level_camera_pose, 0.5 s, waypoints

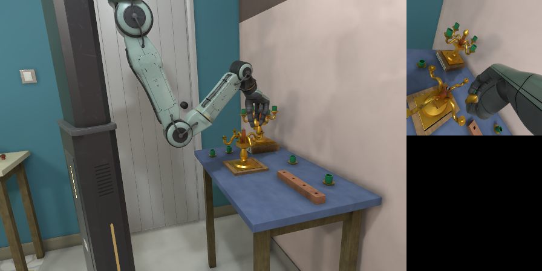R 222 238 1127, 1 100 1, 71 -1 70, 22, tips 19 32 149, 31 73 151, 7 74 150, -13 51 67. Base. Camera 470, -1 25 97, 100 5 0
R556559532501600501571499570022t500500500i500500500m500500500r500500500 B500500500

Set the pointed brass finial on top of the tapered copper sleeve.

R543557545500600501558499581007t504521494i498488496m500491496r500501500
